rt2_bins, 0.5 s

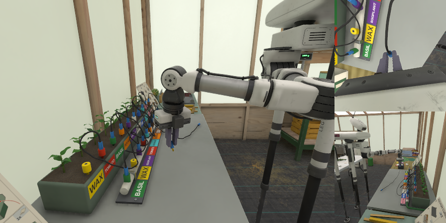R 691 254 149, 6 -12 -99, -85 -52 1, 12. Base. Camera 655 771 413, 9 -95 -28, -100 -9 -2

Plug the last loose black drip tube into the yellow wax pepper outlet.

0 187 123 125 76 96 173 255 128 128 128
